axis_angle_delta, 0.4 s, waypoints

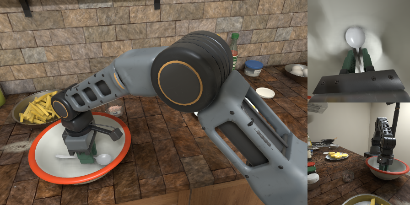R 420 385 33, -1 -4 -100, -98 22 0, 22. Camera -62 287 526, 81 -16 -57, -21 -98 -1

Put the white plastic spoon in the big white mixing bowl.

position: 0.0 0.0 2.8; gripper: 6.2
